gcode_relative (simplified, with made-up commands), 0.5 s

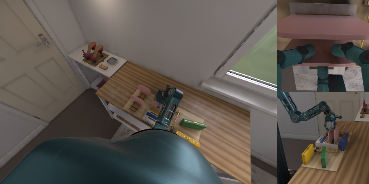R 500 46 917, 1 0 -100, -54 -84 0, 29, tips 0 -23 152, 20 12 152, -20 11 152. Base. Camera 94 32 1620, 50 26 -83, 45 -89 0

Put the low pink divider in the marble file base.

G91 G1 X3.2 Y18.8 Z28.4 A0.0 B0.0 C0.0 S28.2
